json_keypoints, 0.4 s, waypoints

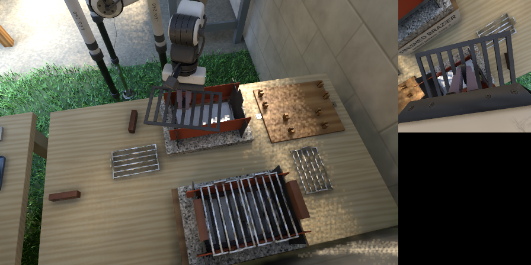R 660 194 222, 29 -8 -95, -29 -96 0, 10. Base. Camera 1037 148 824, -42 11 -90, 19 98 3
{"arm": {"points": [624.5, 204.1, 335.9, 663.8, 208.1, 221.6, 655.2, 179.7, 221.5]}, "base": [0.0, 0.0, 0.000]}

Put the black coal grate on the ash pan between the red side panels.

{"arm": {"points": [584.6, 270.8, 331.7, 621.4, 279.9, 217.4, 620.7, 259.9, 217.3]}, "base": [0.2, 0.0, 0.000]}
